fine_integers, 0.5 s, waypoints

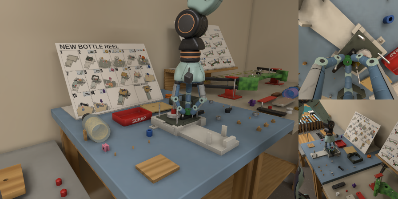R 361 85 55, 1 -1 -100, 98 18 1, 19, tips 0 -18 146, 14 8 146, -16 9 147. Base. Camera -22 525 243, 77 -58 -26, -60 -80 -1
36146,8490,5462,20055,24026,6,1924,0,-1849,14637,1378,783,14645,-1592,947,14651,0,0,0

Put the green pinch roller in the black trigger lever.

36113,8485,5464,20051,24024,14,2433,0,-2174,14656,1687,992,14673,-1910,1153,14663,-3,-2,0
